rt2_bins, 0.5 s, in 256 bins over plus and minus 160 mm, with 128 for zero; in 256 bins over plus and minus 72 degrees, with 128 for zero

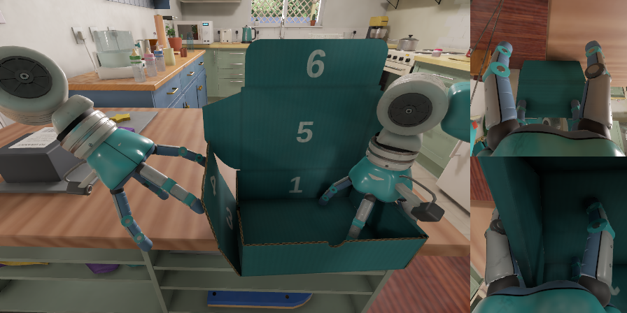R 439 -230 853, 0 -2 -100, 68 74 -1, 126, tips 0 -73 124, 73 0 123, 0 73 123, -73 0 123. L 409 88 929, 2 -65 -76, 67 57 -47, 126, tips 0 73 124, 72 0 123, 0 -72 123, -72 0 123. Base. Head 0 31. Camera 165 0 1153, 85 0 -52, 0 -100 0

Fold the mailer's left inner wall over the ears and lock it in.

0 128 128 128 128 128 128 19 128 128 128 128 128 128 128 128 128 128 128 128 130 112 138 137 128 128 8 128 125 128 123 128 128 128 132 128 132 128 128 128 128 128 128 128
